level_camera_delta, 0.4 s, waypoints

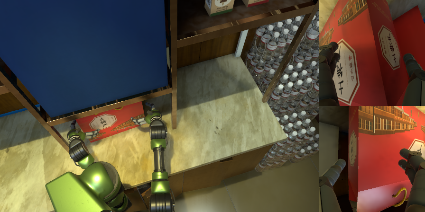R -176 1372 758, -65 50 57, -62 8 -78, 105, tips 0 -61 145, 12 60 146, -12 60 146. L -484 1392 683, 17 63 76, -88 -25 40, 126, tips 0 73 145, 12 -71 147, -12 -71 147. Camera 1571, -4 86 50, 100 5 0

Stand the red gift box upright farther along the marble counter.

R468492508504498494501t500500500i500500500m500500500 L514491513510509490499t500500500i500500500m500500500
